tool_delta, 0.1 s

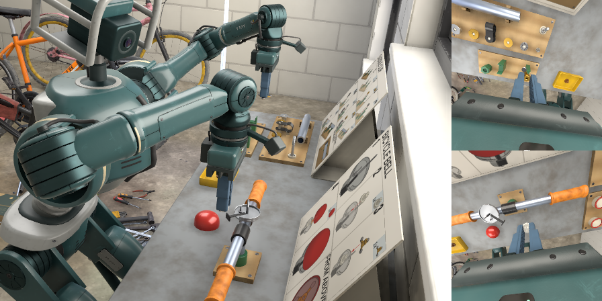R 28 486 806, -1 100 -1, -23 -1 -97, 11. L 139 474 1387, 0 100 -1, -24 -1 -97, 12. Base. Camera 656, 3 43 90, 100 -6 0

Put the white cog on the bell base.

R509451495501500500489 L500500500500500500488 B500500500
